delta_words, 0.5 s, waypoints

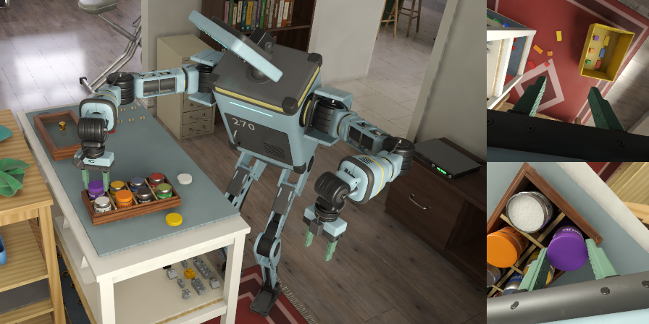R -383 993 1362, 1 100 -2, -99 1 10, 52. L 300 955 1089, 0 100 1, 68 1 -74, 62. Base. Camera 1072, 5 53 84, 100 -9 0

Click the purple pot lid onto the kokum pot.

R right 2 down 12 near 1 open 13 L right 0
